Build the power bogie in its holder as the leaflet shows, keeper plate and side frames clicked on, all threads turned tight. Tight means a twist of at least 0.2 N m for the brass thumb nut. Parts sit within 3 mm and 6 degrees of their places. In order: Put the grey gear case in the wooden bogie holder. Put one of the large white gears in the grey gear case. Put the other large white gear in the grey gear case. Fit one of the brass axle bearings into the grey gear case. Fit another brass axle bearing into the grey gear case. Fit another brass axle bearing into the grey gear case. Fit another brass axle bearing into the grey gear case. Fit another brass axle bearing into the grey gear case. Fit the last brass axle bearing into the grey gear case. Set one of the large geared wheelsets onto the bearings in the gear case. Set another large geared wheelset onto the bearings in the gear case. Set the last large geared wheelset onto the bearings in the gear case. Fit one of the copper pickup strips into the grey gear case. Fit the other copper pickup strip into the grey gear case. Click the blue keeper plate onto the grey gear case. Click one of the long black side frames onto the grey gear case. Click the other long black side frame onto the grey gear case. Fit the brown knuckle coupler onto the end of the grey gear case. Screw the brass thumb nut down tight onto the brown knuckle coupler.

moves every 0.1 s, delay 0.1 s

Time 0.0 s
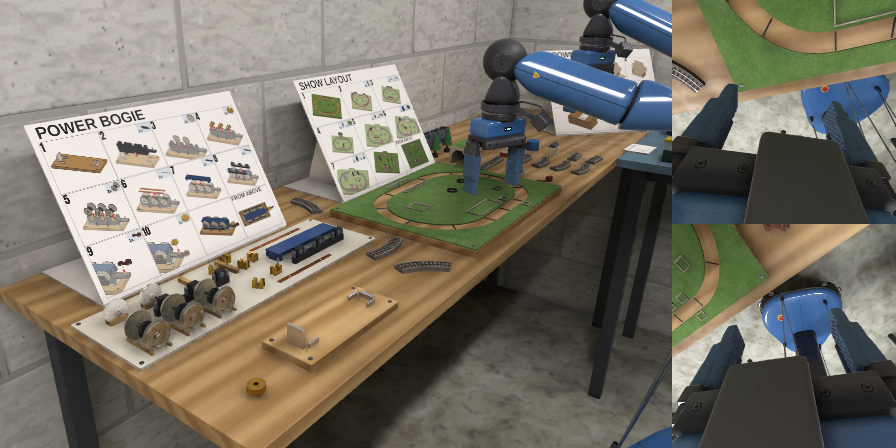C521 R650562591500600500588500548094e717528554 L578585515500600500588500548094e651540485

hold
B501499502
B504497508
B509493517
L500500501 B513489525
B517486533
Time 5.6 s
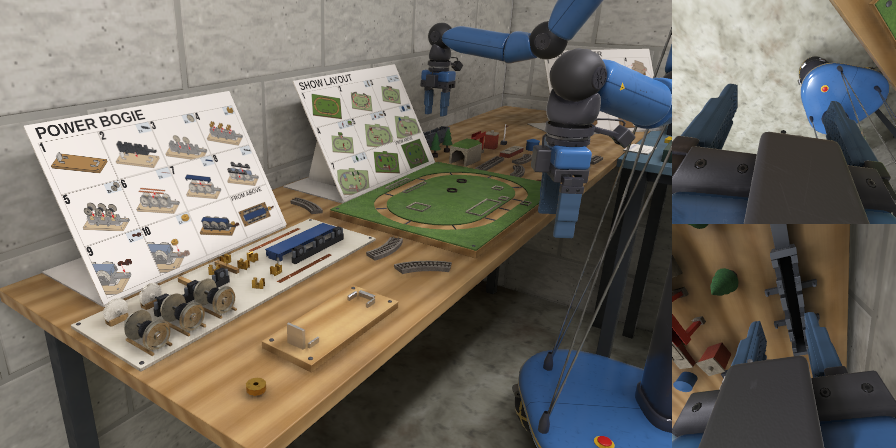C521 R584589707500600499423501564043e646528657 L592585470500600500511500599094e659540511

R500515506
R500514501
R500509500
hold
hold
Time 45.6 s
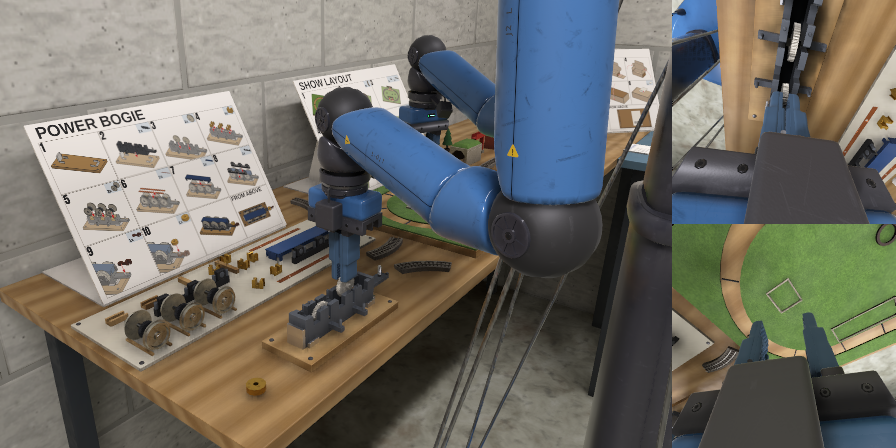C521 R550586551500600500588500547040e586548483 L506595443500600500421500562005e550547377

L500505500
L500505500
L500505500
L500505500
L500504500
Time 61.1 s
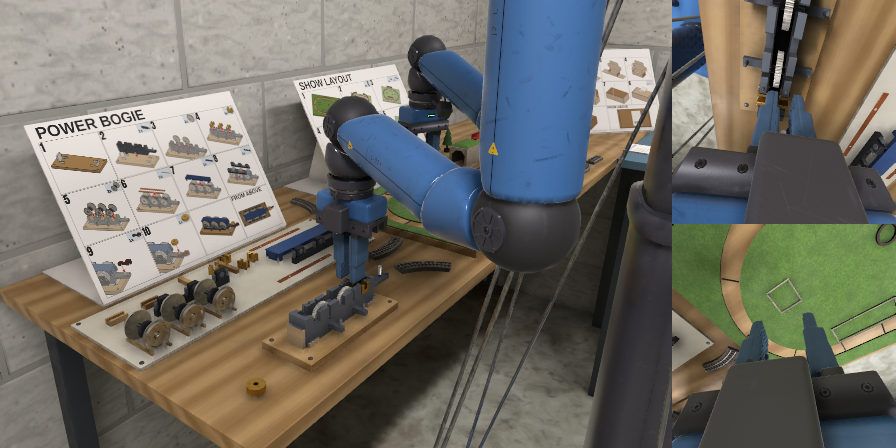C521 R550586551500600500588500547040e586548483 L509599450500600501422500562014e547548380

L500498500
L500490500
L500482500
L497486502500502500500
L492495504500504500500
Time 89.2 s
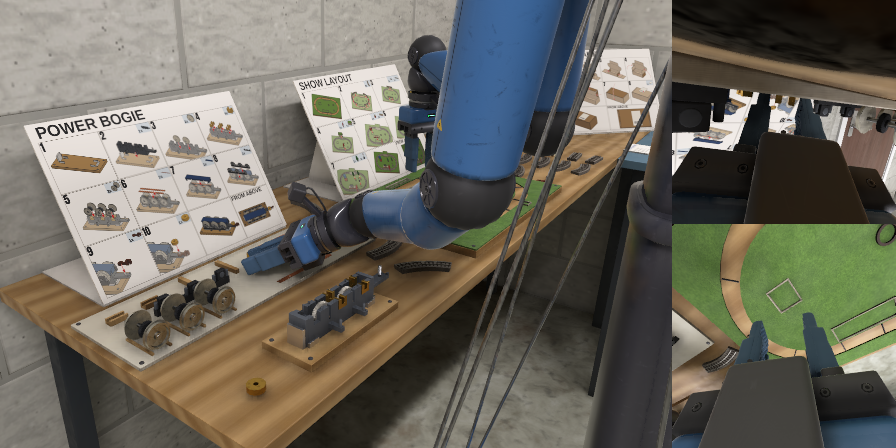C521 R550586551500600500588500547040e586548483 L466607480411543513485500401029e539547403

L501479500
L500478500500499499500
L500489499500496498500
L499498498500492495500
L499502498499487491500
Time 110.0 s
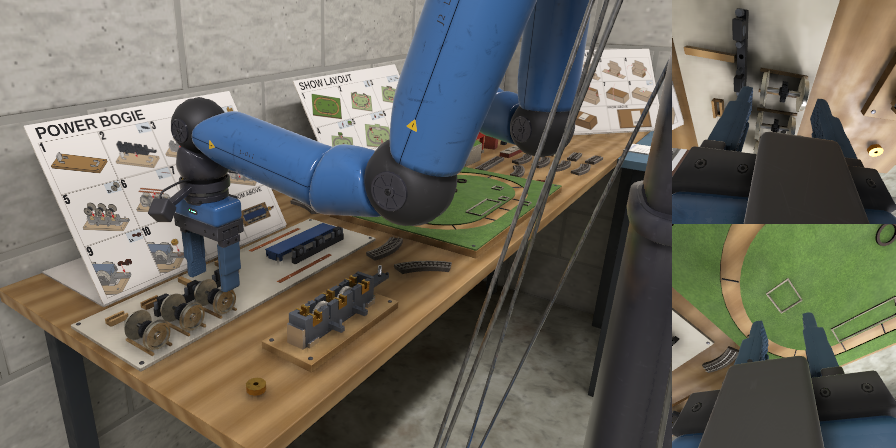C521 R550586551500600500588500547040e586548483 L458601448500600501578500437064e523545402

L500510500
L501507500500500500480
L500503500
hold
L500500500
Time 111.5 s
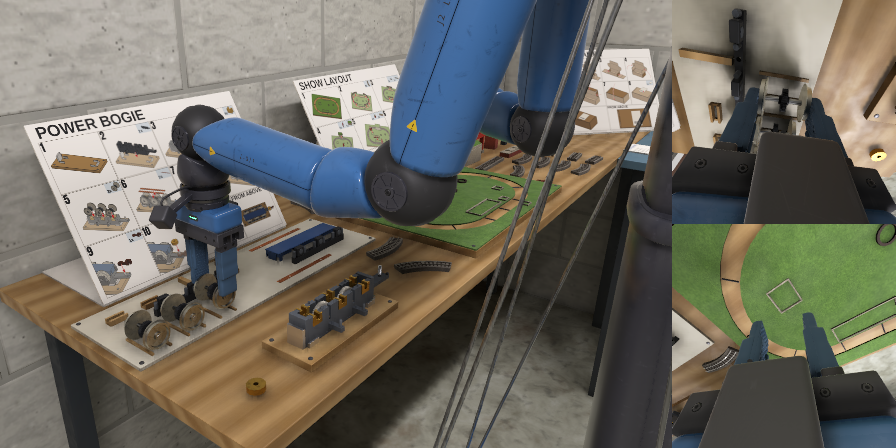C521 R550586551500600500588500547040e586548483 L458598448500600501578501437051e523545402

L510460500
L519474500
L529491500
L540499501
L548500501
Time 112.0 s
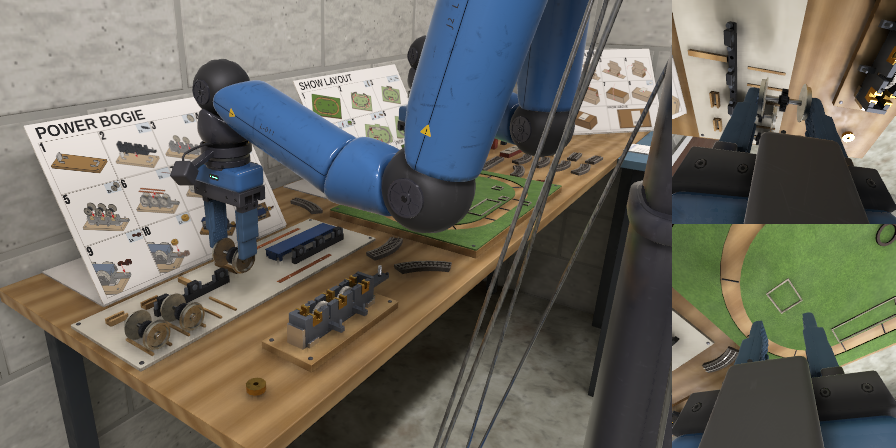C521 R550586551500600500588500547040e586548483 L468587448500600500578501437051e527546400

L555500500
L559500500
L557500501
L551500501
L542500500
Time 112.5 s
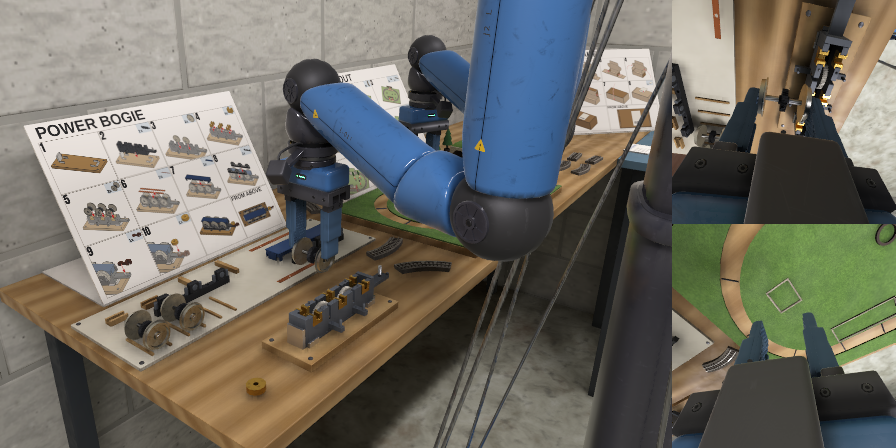C521 R550586551500600500588500547040e586548483 L501587448499600500578501437051e545548385

L533501500
L522501500
L513501501
L506509501
L502517500
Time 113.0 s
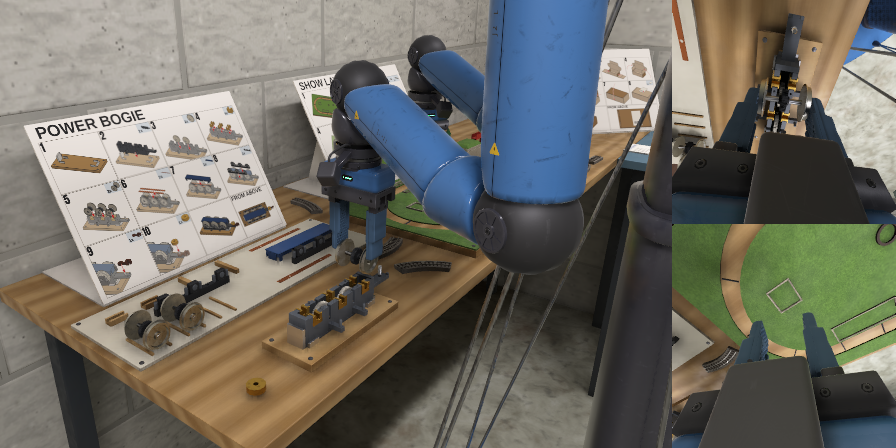C521 R550586551500600500588500547040e586548483 L511588448500600501578501437051e547548379

L500518500
L500515500
L500508500
hold
L500500500
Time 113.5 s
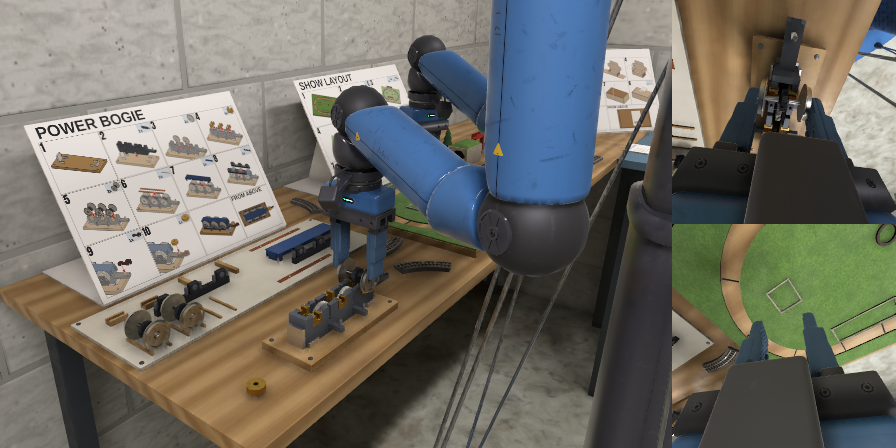C521 R550586551500600500588500547040e586548483 L512595448500600501578500437051e548548378

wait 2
L500501500500499500500
L500502500500499501500
L500503500
L500504500
L500505500
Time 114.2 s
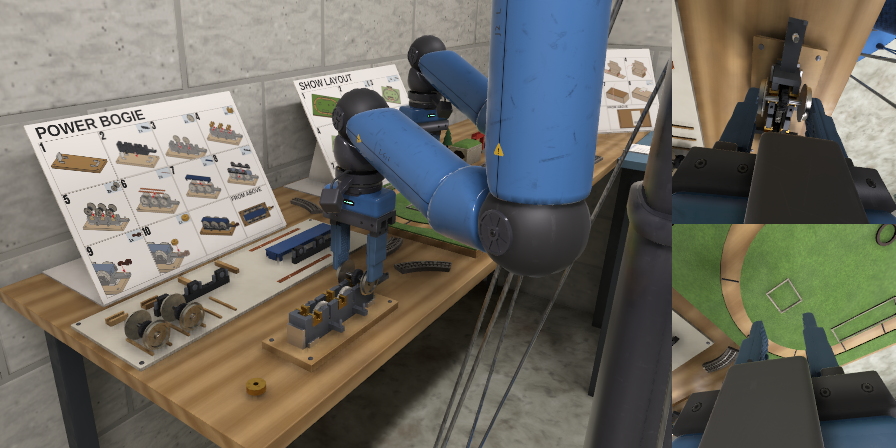C521 R550586551500600500588500547040e586548483 L512596449499600501578501438051e548548378

L500505500
L500504500
L500504500
hold
hold
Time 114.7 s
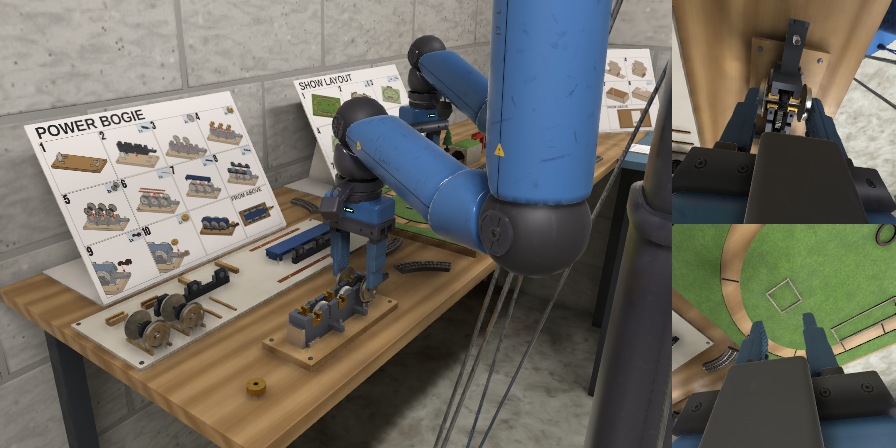C521 R550586551500600500588500547040e586548483 L511599449499600501578501438051e548548377

L500500500
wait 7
L500500500500500500510
L500500500500500500508
hold
hold
hold
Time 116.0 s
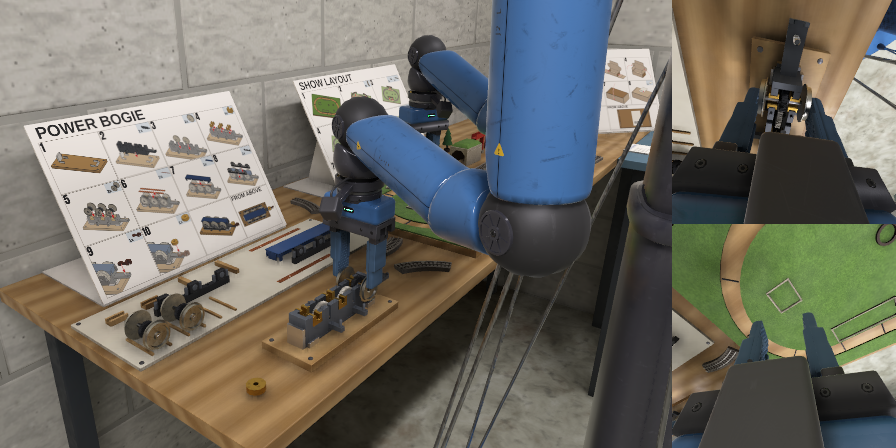C521 R550586551500600500588500547040e586548483 L511599449499600500578501438051e548548377

hold
hold
hold
L500497500
L500486500
L499477499
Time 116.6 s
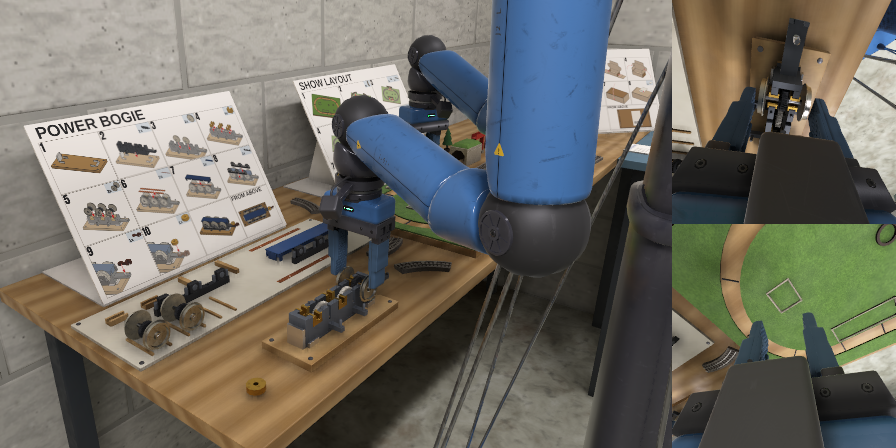C521 R550586551500600500588500547040e586548483 L512598449499600500578501438059e548548377

L496481499
L491489498
L481495497
L472499495500500500505
L462500493
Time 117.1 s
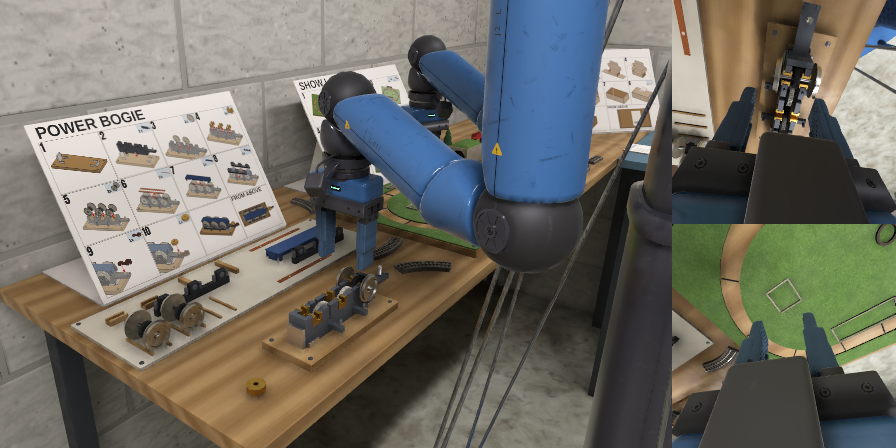C521 R550586551500600500588500547040e586548483 L505591447499600501578501438059e548548380

L455500491
L448500490
L444500490
L442500489499500500500
L443500489
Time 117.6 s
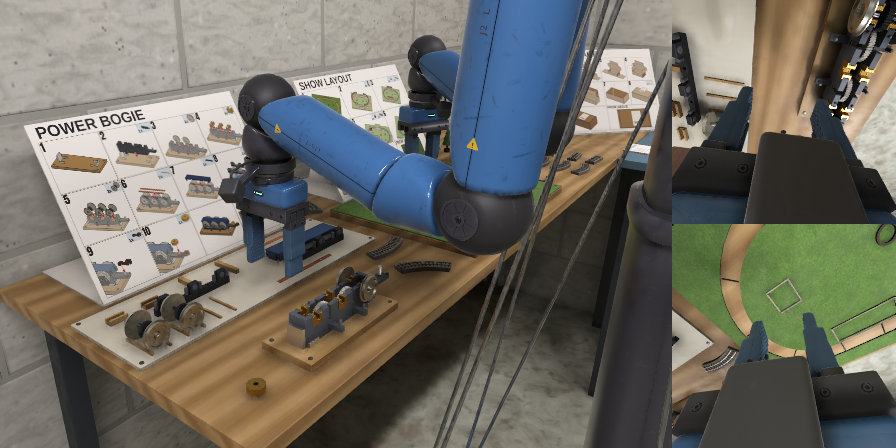C521 R550586551500600500588500547040e586548483 L478591442500600501578500438064e540548390

L446499490
L452500491
L461505493
L471510495
L481513496
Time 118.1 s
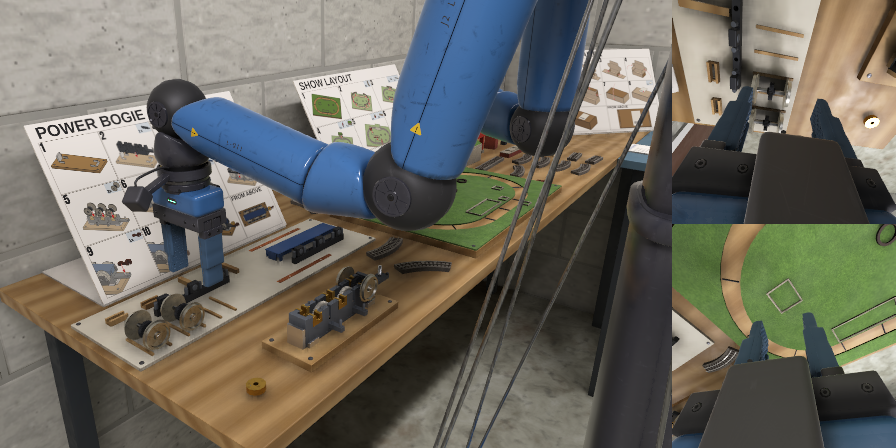C521 R550586551500600500588500547040e586548483 L451593437501600500578500438064e520545400

L489513498
L495508499
hold
hold
hold
L501505500
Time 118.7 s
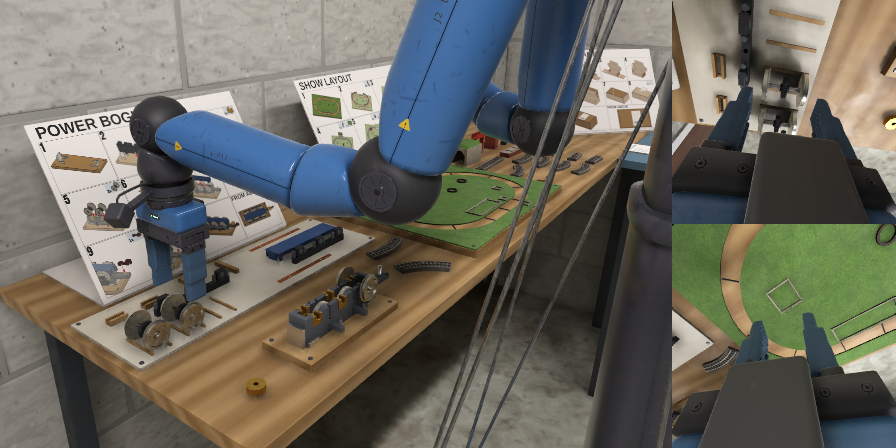C521 R550586551500600500588500547040e586548483 L448597437500600500578500438064e519544400

L501511500
L501513500
L500512500
L500510499
L500507499500499500480
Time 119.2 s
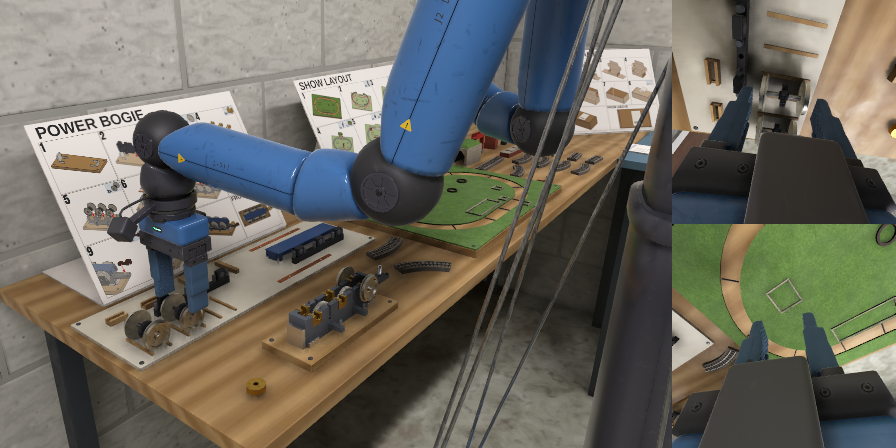C521 R550586551500600500588500547040e586548483 L448602437500600500578500438064e519544400

L500503500
hold
hold
hold
hold
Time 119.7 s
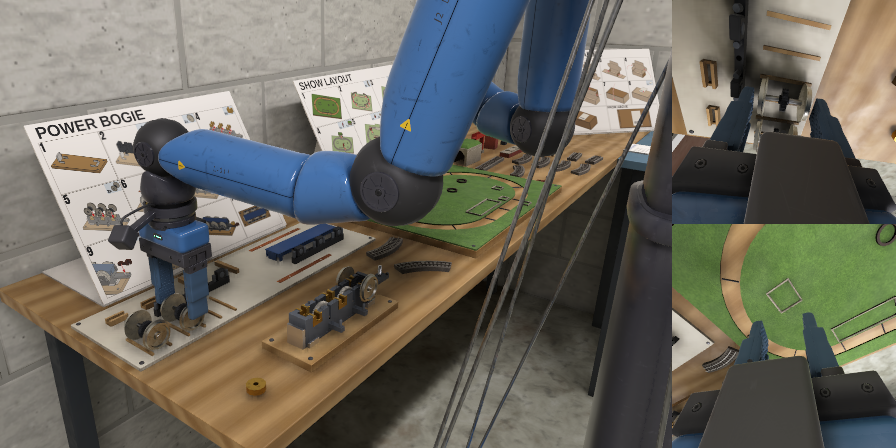C521 R550586551500600500588500547040e586548483 L448604437500600500579500439052e519544400

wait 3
L500500500500500500490
L500498500
L500486500
L501473500
L505462500
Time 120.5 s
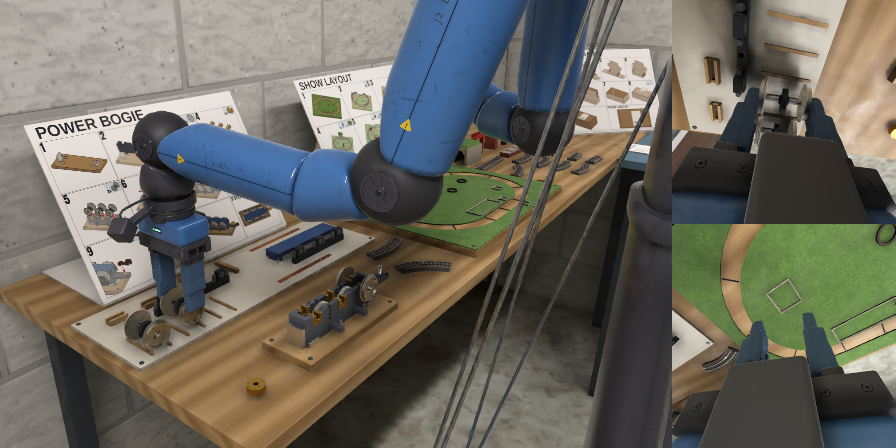C521 R550586551500600500588500547040e586548483 L448600437500600500579500439051e519544400

L510459500
L519474500
L529492500
L540500501
L549500501500501499500
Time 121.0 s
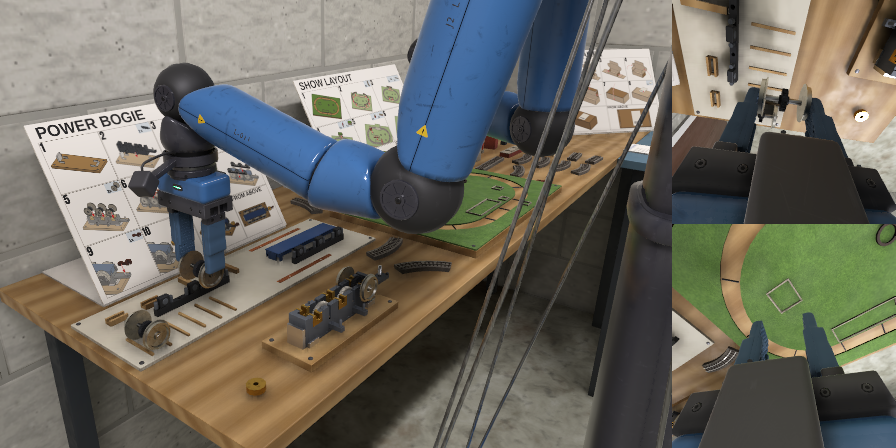C521 R550586551500600500588500547040e586548483 L458587437500600500579500439051e524546398

L556500501
L560500501
L558500501
L552500501
L543500501
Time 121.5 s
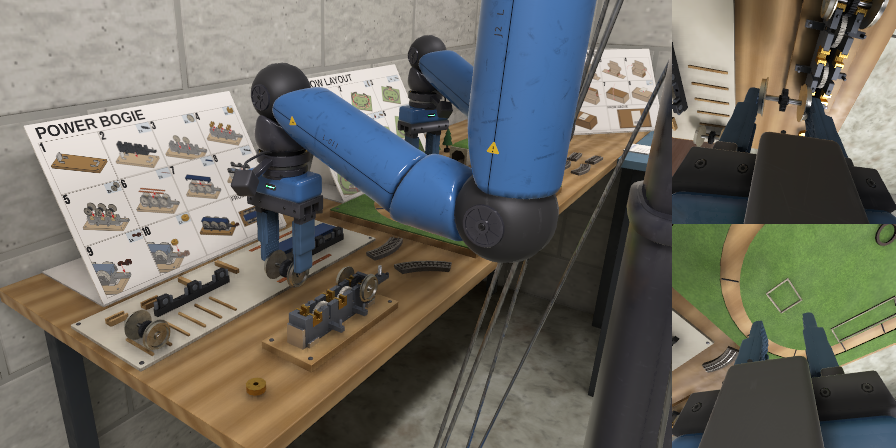C521 R550586551500600500588500547040e586548483 L489587437500600500578500438051e544548386

L533502501
L522509501
L513517501
L506519501
L502515500
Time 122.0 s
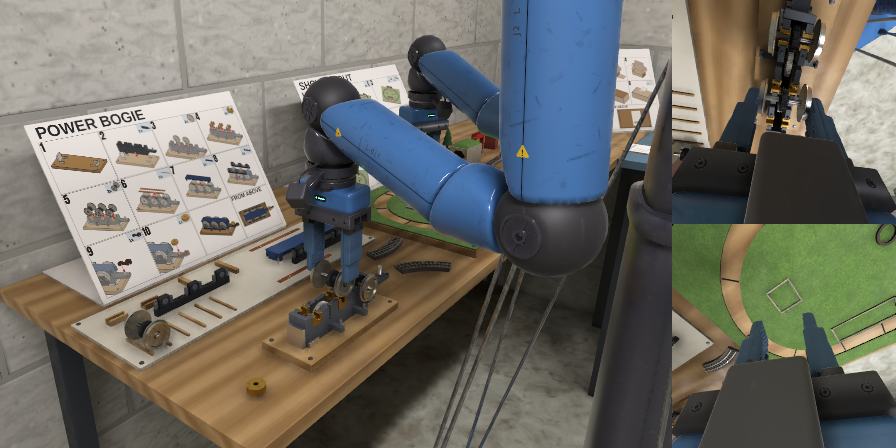C521 R550586551500600500588500547040e586548483 L503592438500600500578500438051e552547377

L500508500
hold
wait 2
L500500500
L500502500501500501500
L500503499
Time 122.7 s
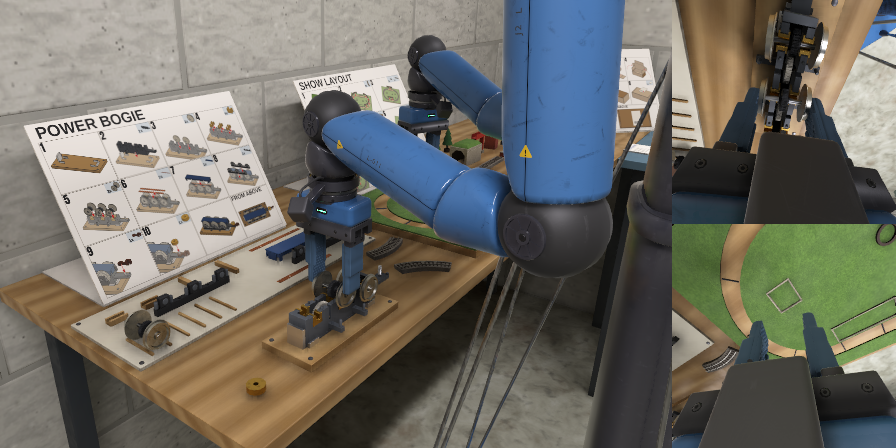C521 R550586551500600500588500547040e586548483 L503595438500600500578500438051e553547376

L500504499
L500504500
L501504500
L500505500
L500505500
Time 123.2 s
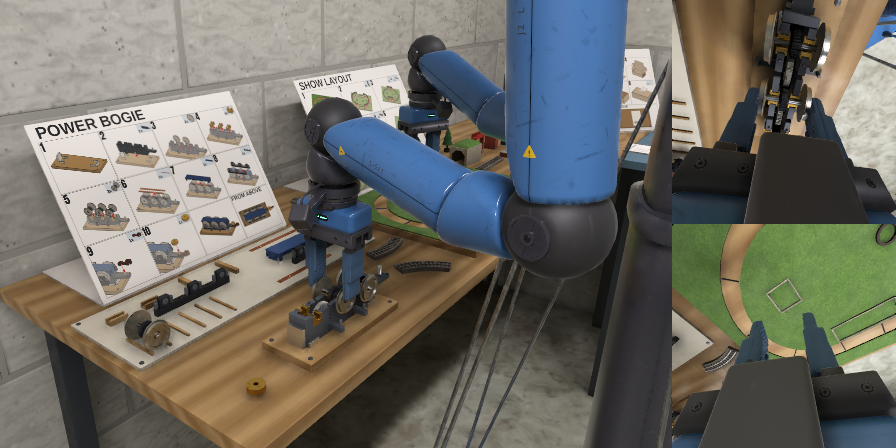C521 R550586551500600500588500547040e586548483 L503598437500600501578501438051e553547375

L500503500
hold
hold
L500500500
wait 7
L500500500500500500510
L500500500500500500508
hold
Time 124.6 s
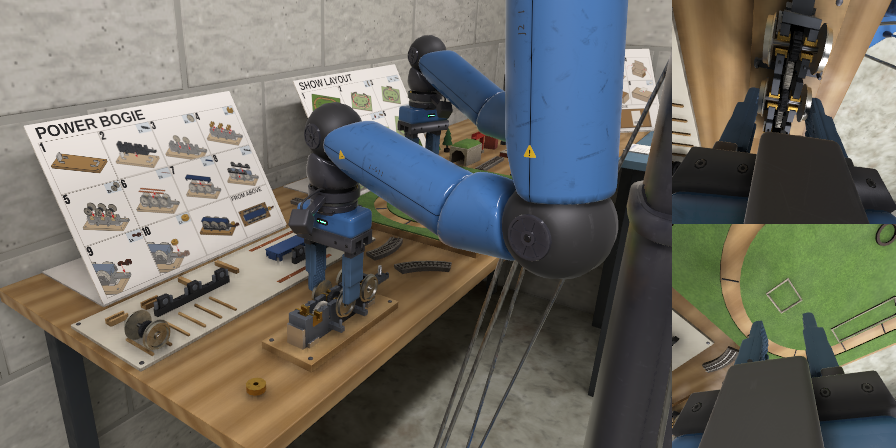C521 R550586551500600500588500547040e586548483 L503599437500600501578501438051e553547375

hold
hold
hold
L500497500
L500485500
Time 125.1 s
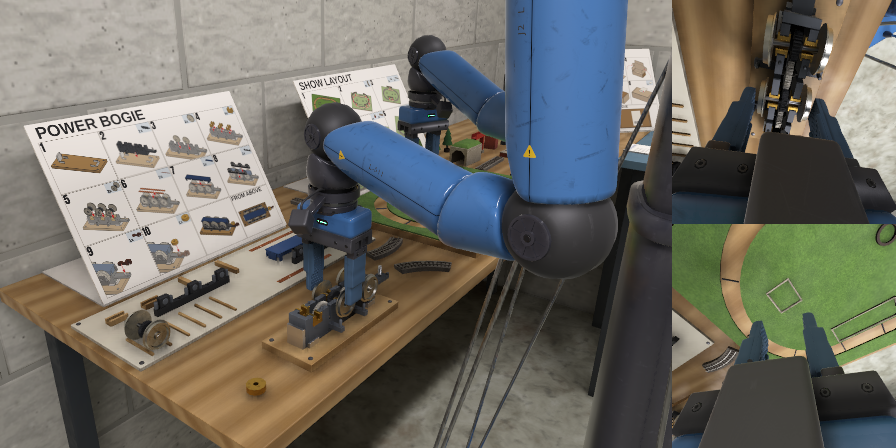C521 R550586551500600500588500547040e586548483 L503599437500600501578501438059e553547375

L499476500
L496481499
L491490498
L481496496
L472499494499500500505
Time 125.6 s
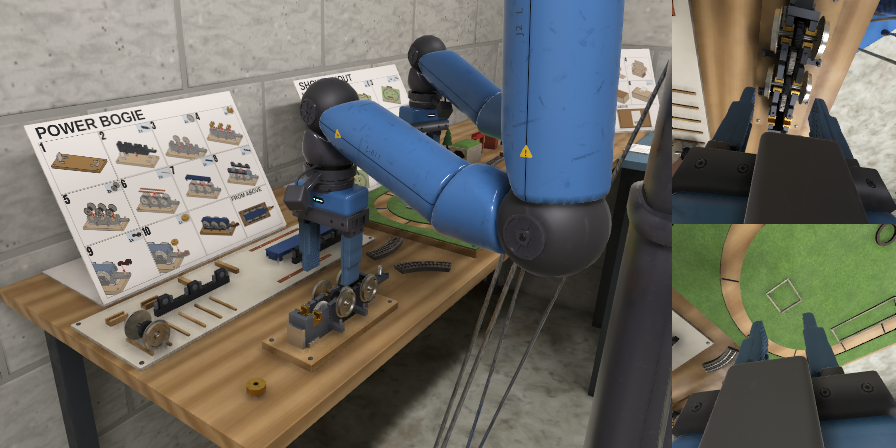C521 R550586551500600500588500547040e586548483 L500591437500600501578501438059e551548378

L462500493
L454500491
L447500489
L443500489
L442500489
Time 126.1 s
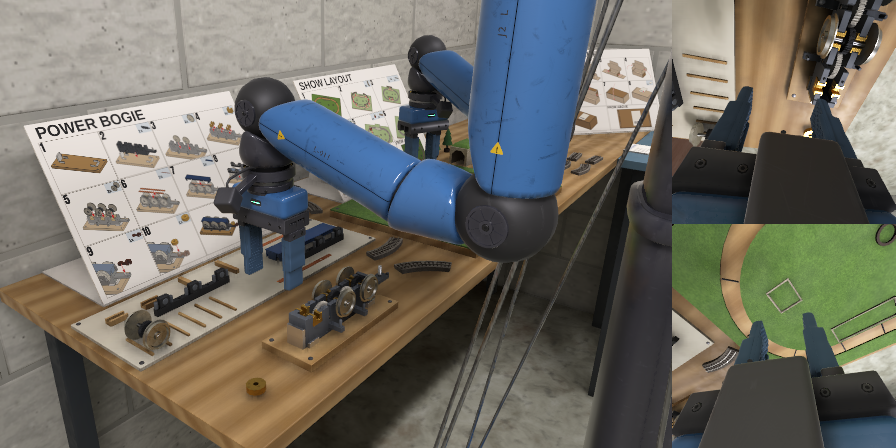C521 R550586551500600500588500547040e586548483 L479591433500600500578500438064e543548388

L443500488
L446499489
L452500490
L461505492
L469509494
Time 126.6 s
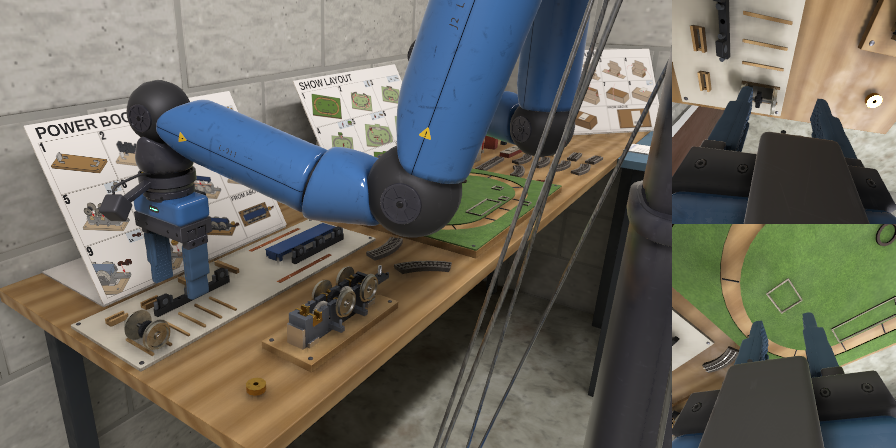C521 R550586551500600500588500547040e586548483 L446591427500600500578500438064e518544397

L480513497
L489513498
L496508499
L499502500
hold
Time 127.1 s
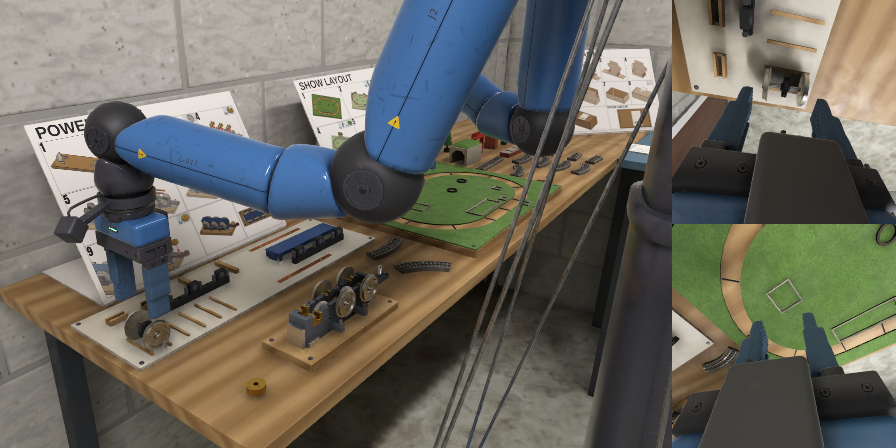C521 R550586551500600500588500547040e586548483 L438597425500600500578500438064e514543398

hold
L501505500
L501511499
L501513499
L501512500
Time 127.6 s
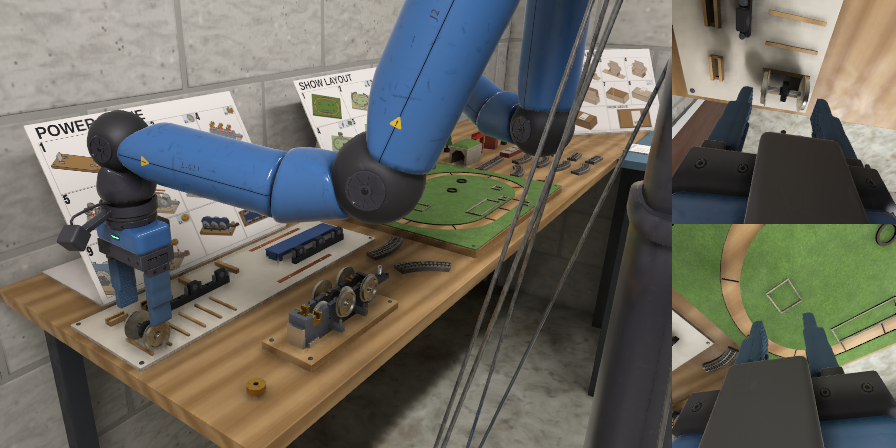C521 R550586551500600500588500547040e586548483 L439600425500600500578500438064e514543398

L500510500
L500507500500500500480
L500503500
hold
hold
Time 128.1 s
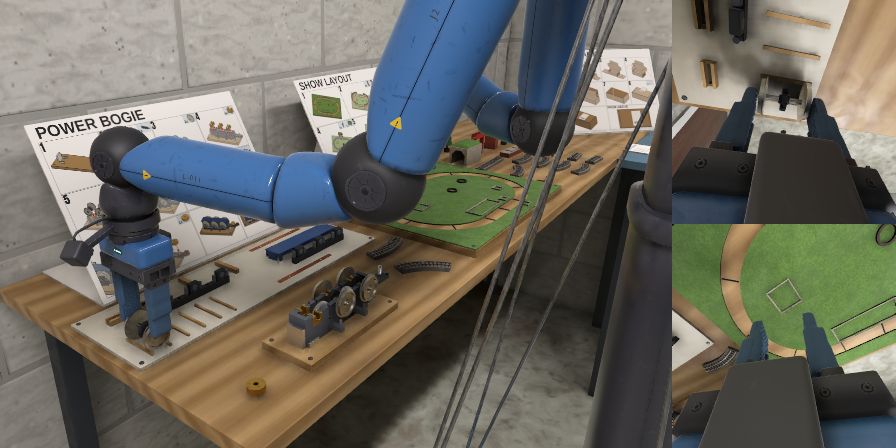C521 R550586551500600500588500547040e586548483 L439604425500600500578500438052e514543398

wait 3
L500500500500500500490
hold
hold
L500498500
L500486500
L501473500
L505462500
L510459501
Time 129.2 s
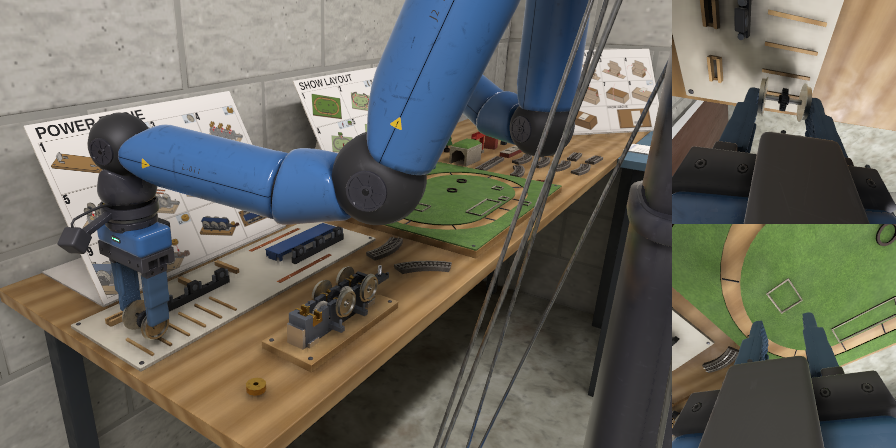C521 R550586551500600500588500547040e586548483 L439598425499600500578500438051e514543398

L519474501
L529491501
L541499501
L549500502
L557500502
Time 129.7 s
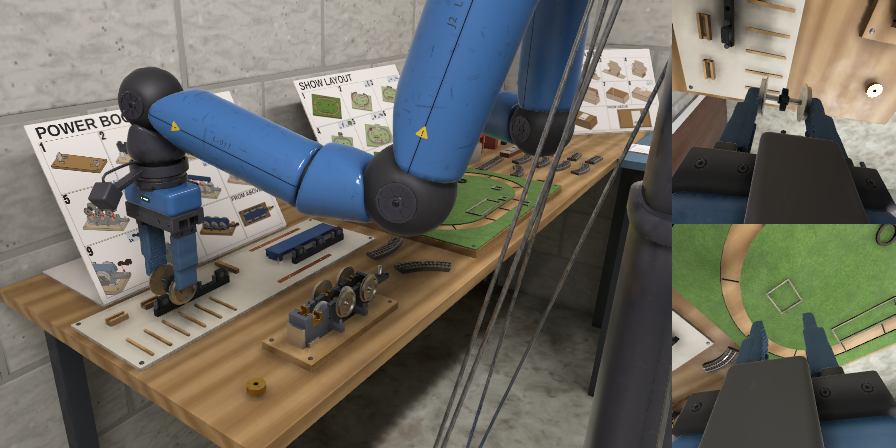C521 R550586551500600500588500547040e586548483 L455587426499600500578501438051e529547394

L561500502
L558500502
L552500501501501499500
L543500501
L533501501500500499500
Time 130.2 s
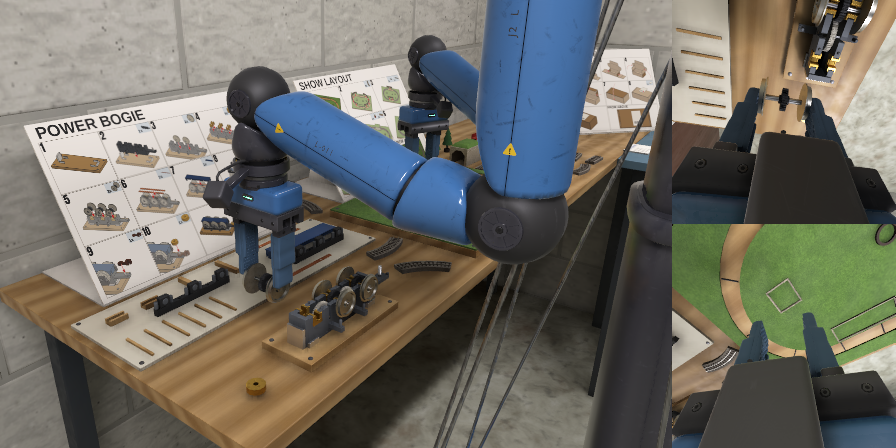C521 R550586551500600500588500547040e586548483 L483587426499600500578501437051e548548384

L522501501
L514502501
L506509501
L502517501
L500518500
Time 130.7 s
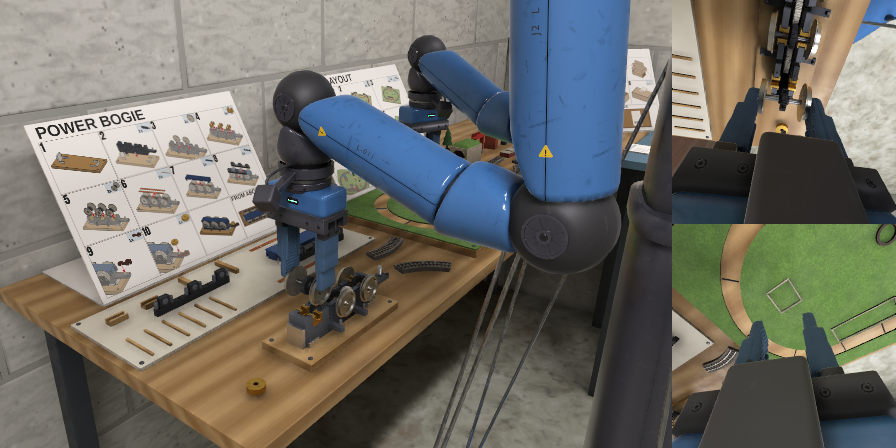C521 R550586551500600500588500547040e586548483 L494589427500600500578500437051e555547378

L500515500
L500508500
L500502500
hold
hold
L500500499
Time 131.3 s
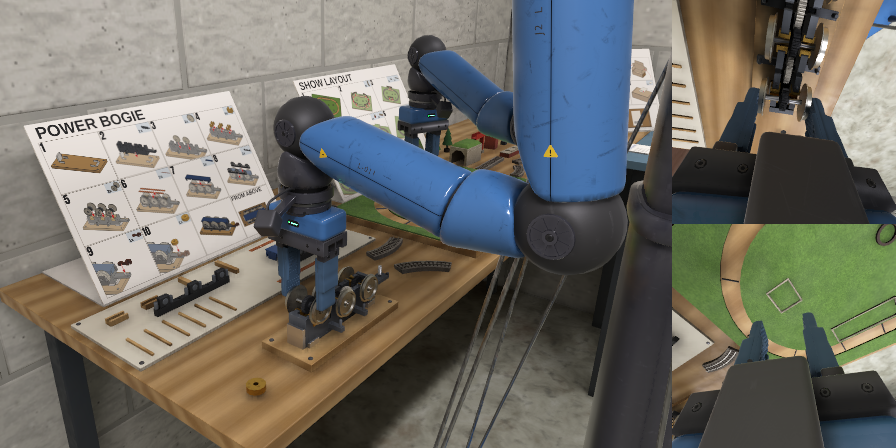C521 R550586551500600500588500547040e586548483 L494595427500600500578500437051e556547377

L501502499
L501503499501499501500
L500504500
L500504500500500500500
L500504500
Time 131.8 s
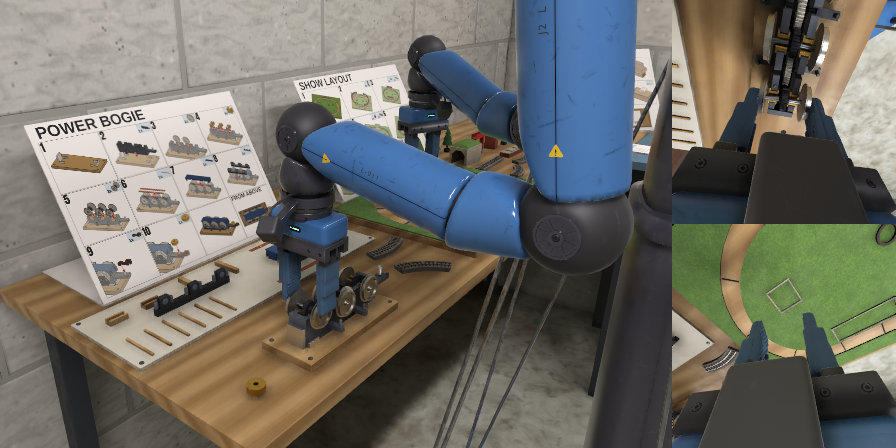C521 R550586551500600500588500547040e586548483 L494597426499600501579501438051e557547376

L500506500
L500499500
hold
hold
hold
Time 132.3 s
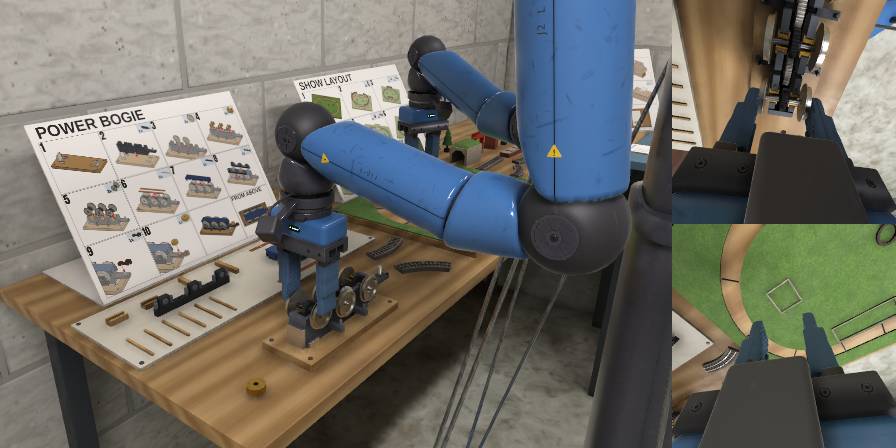C521 R550586551500600500588500547040e586548483 L494597426499600501578501438051e557547376

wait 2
L500500500
hold
L500500500
L501500500
L501501500
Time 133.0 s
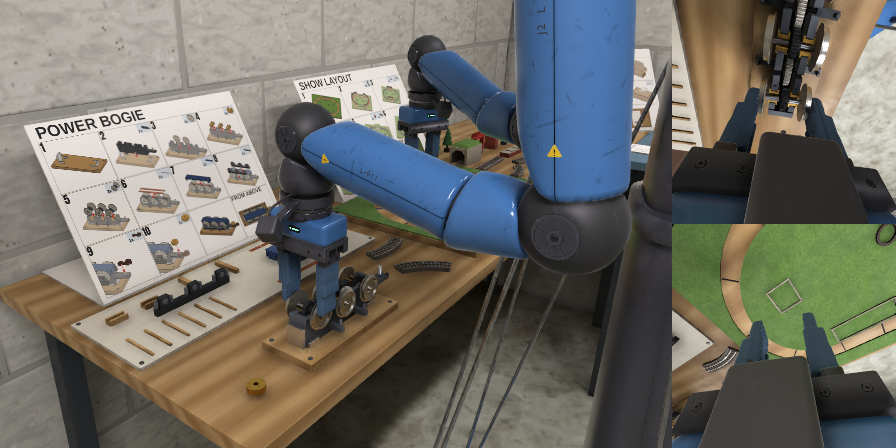C521 R550586551500600500588500547040e586548483 L494597426499600501578501438051e557547376

hold
L500501500
L500503500
L500504500
L500504500
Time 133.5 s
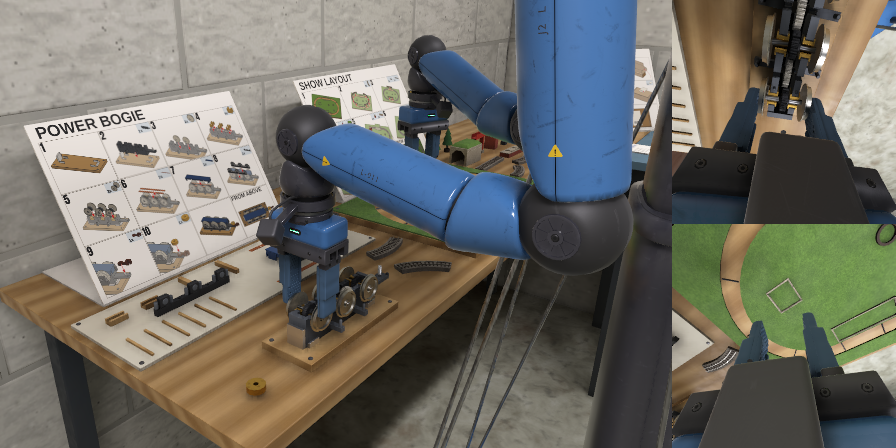C521 R550586551500600500588500547040e586548483 L494598426499600501578501438051e557547376

L500503500
hold
hold
L500500500
hold
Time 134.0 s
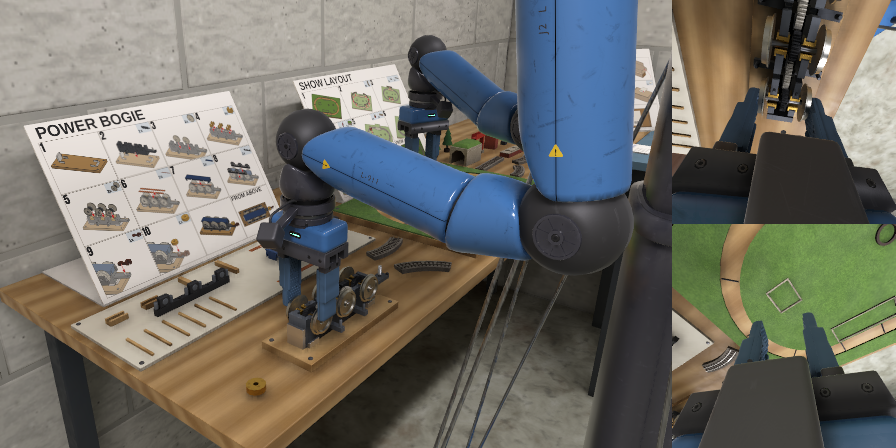C521 R550586551500600500588500547040e586548483 L494599426499600501578501438051e557547376

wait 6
L500500500500500500510
L500500500500500500508
hold
hold
hold
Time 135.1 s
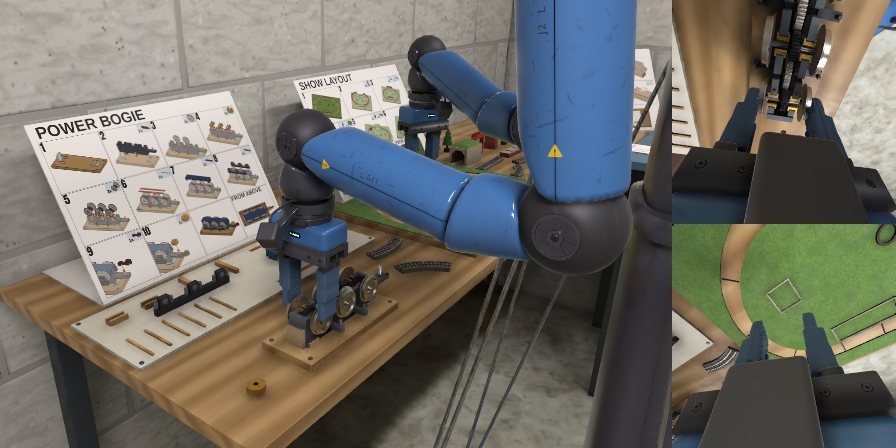C521 R550586551500600500588500547040e586548483 L494599426499600501578501438055e557547376

hold
L500498500
L500488500
L500478500
L500481501500497500500
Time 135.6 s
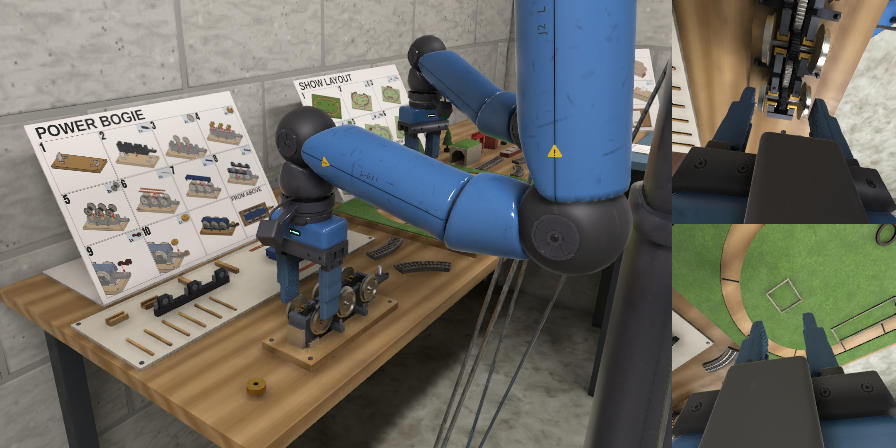C521 R550586551500600500588500547040e586548483 L494597426499600501578501438059e557547376

L500489503500494500500
L499496506500489500500
L498499510500484500500
L498500514500478500500
L498500517500472500460
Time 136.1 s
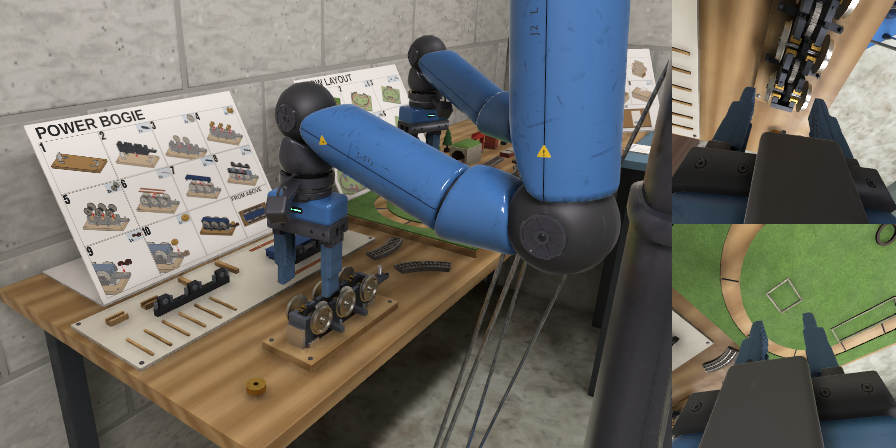C521 R550586551500600500588500547040e586548483 L494591429499600501588501452059e554547378

L498500519500467499460
L498499521500464499460
L498500521500463500500
L497500521500463500500
L497499522501463500472
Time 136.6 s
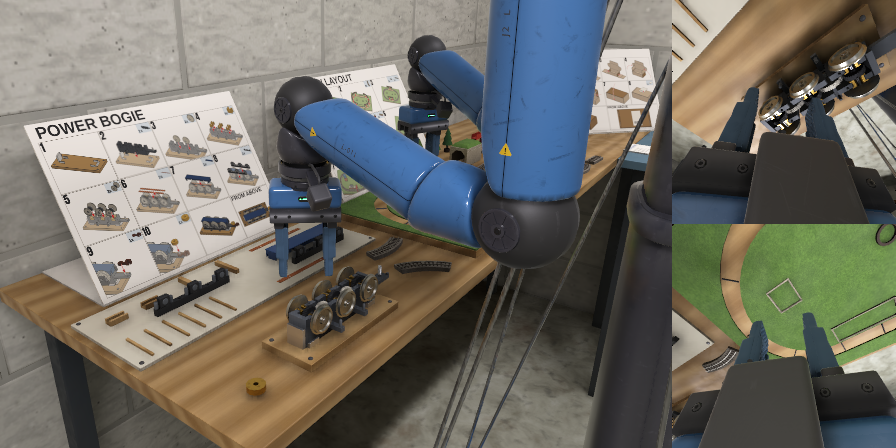C521 R550586551500600500588500547040e586548483 L493591440499600500599501512045e547548383

L497499522501463500500
L497500522500463500500
L497500522500463500500
L498500522500463500500
L498499521501463500500
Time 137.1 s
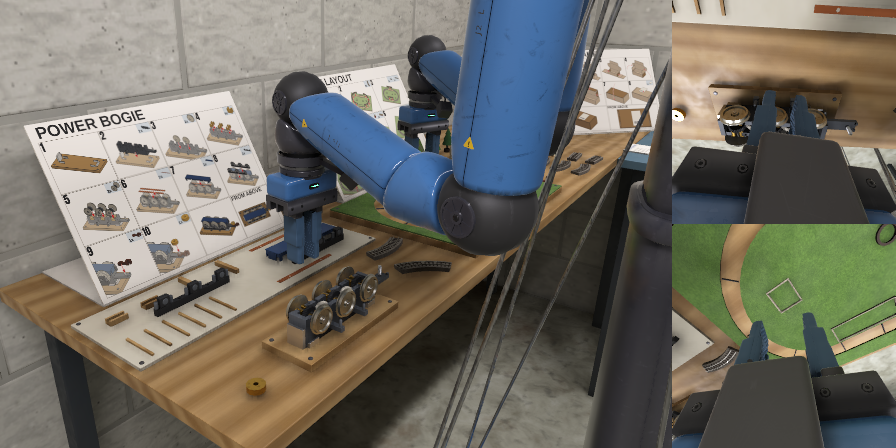C521 R550586551500600500588500547040e586548483 L491591452499600499567501574019e540548391

L497499521501462500500
L497500522501462500500
L498500522500463500500
L498499521500463499500
L497499521501463500500
